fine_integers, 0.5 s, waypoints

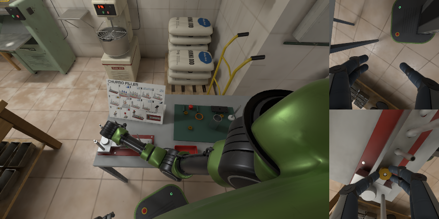R 545 65 908, -5 0 -100, -99 -11 5, 20, tips 0 -18 144, 12 18 146, -12 19 146. L 139 217 892, 27 -2 -96, -96 7 -27, 70, tips 0 44 145, 12 -43 147, -12 -43 147. Base. Head -28 54. Camera 95 -32 1731, 51 -27 -81, -47 -88 0
54455,6460,90767,23148,-20686,-582,1965,0,-1826,14367,1152,1783,14586,-1151,1914,14610,13852,21700,89232,-19979,21557,-3005,6971,0,4391,14528,1151,-4290,14652,-1152,-4290,14652,0,0,0,-4874,9494

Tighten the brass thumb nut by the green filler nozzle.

54444,6013,90767,11391,-29054,-758,190,0,-172,13722,1152,374,14107,-1151,218,14008,13886,21687,89241,-19980,21559,-2996,7035,0,4366,14530,1152,-4328,14653,-1151,-4328,14653,-23,-17,1,-4872,9494
